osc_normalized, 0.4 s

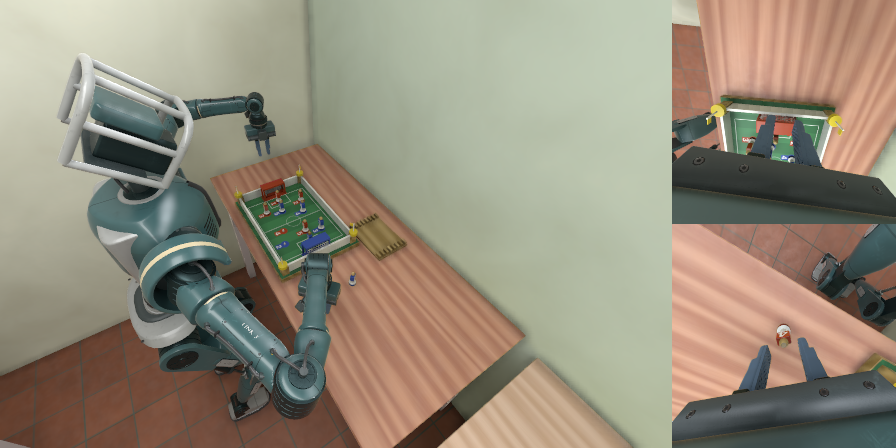R 324 -286 80, -1 0 -100, -65 76 0, 39. L 458 395 204, 0 -1 -100, 99 -14 0, 25. Base. Camera 100 -703 925, 38 58 -72, 84 -54 1

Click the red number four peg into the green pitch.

[-0.011, -0.002, -0.194, 0.000, -0.014, -0.081, 0.30, 0.000, 0.000, 0.000, 0.000, 0.000, 0.000, 0.55, 0.000, 0.000, 0.000]
